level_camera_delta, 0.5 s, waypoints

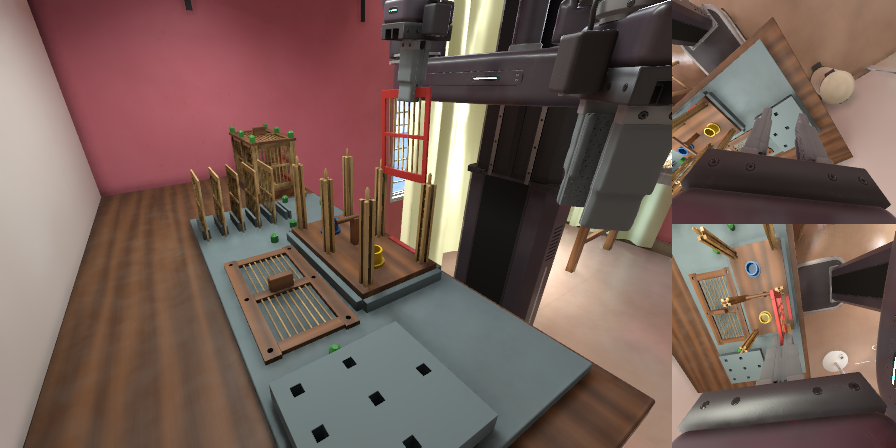R 118 25 538, -4 100 6, 86 0 51, 3. L 198 92 224, 0 100 0, -25 0 -97, 34. Base. Camera 1137, -1 43 90, 100 3 0

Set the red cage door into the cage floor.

R504590492506500503497 L500500500 B500500500
